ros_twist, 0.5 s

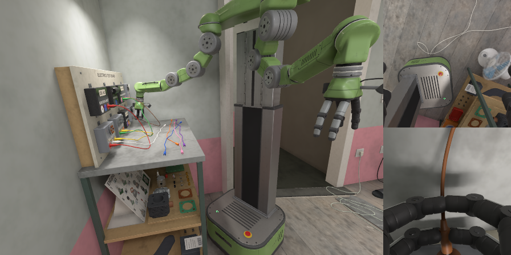R 383 -729 898, 15 -11 -98, 58 82 -1, 0, tips 18 -6 130, 18 3 130, -18 8 129, -18 -13 129. L 240 477 1020, 0 0 -100, 99 -14 0, 126, tips 18 74 147, 18 -74 147, -18 -74 147, -18 74 147. Base. Camera 876 598 1199, -58 -76 -28, -78 62 -7

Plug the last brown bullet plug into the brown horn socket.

right_twist: {linear: {x: 0.008, y: -0.007, z: 0.009}, angular: {x: -0.04, y: -0.06, z: 0.00}}
right_gripper: {position: 0.000}
right_thumb: {thumb_x: 0.000, thumb_y: 0.000, thumb_z: 0.000}
right_index: {index_x: 0.000, index_y: 0.000, index_z: 0.000}
right_middle: {middle_x: 0.000, middle_y: 0.000, middle_z: 0.000}
right_ring: {ring_x: 0.000, ring_y: 0.000, ring_z: 0.000}
left_twist: {linear: {x: -0.001, y: 0.000, z: 0.000}, angular: {x: 0.00, y: 0.00, z: 0.00}}
left_gripper: {position: 0.126}
left_thumb: {thumb_x: 0.000, thumb_y: 0.000, thumb_z: 0.000}
left_index: {index_x: 0.000, index_y: 0.000, index_z: 0.000}
left_middle: {middle_x: 0.000, middle_y: 0.000, middle_z: 0.000}
left_ring: {ring_x: 0.000, ring_y: 0.000, ring_z: 0.000}
cmd_vel: {linear: {x: 0.000, y: 0.000}, angular: {z: 0.000}}
